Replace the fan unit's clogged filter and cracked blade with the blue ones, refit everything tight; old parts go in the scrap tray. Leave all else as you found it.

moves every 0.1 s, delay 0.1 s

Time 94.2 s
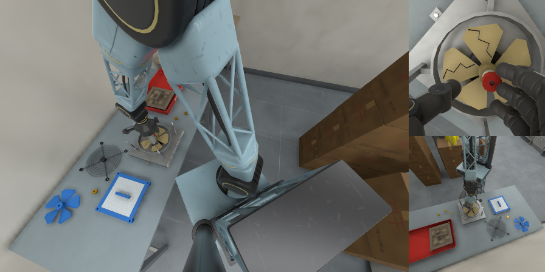C560 R425669344497600506456493590048t500466675i530533678m500537678r470532678e488508303

R488504534i500497499r500492499
R518504546t500497502i500501501m500501501r500499501
R541500533m500502501
R553498504t500499501
R545501483t500505499
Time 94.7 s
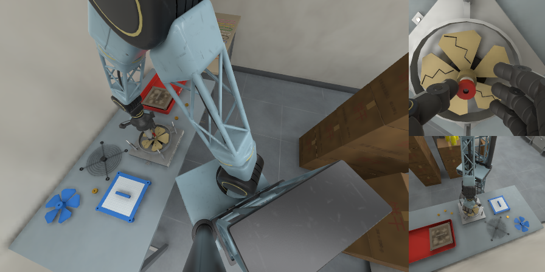C560 R424670354498600504456495590046t500462677i530531678m500531678r470531678e485511310

R510500469t500502499
R473499469
R450502471i500489498
R449502476i500489498
R466504503i500497499m500493499
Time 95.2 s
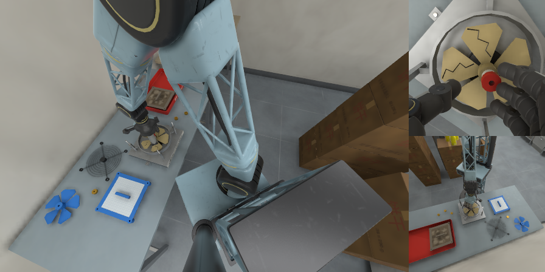C560 R425669344497600505456494590049t500466676i530534679m500538678r470532678e488509304

R487504533m500497500r500494499
R518503545i500501500r500496499
R541499532
R552498502r500499500
R544499482t500506499r500501500
